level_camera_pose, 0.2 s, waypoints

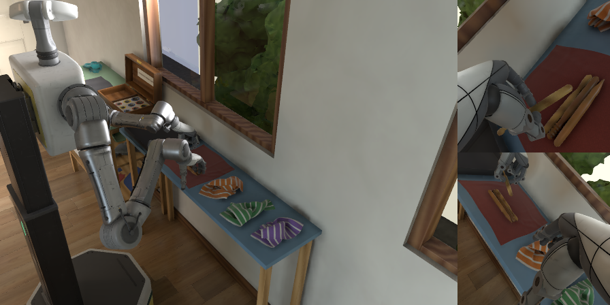R -130 1005 1305, -1 100 0, 45 0 90, 104, tips 9 -10 133, 25 112 135, 6 113 135, -11 113 131. L -163 1070 1607, 0 100 -1, -97 -1 -26, 1, tips 18 -39 122, 19 -65 123, 7 -48 70, -11 -45 62. Base. Camera 1137, 1 56 83, 100 -3 0
R468751576499600500545500590104t500500500i500500500m500500500r500500500 L459767652500600499403499474001t500500500i500500500m500500500r500500500 B500500500

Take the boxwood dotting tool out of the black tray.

R468751576500600500545500589104 L462769645500600500412499453000t500497499i501503499r500500501
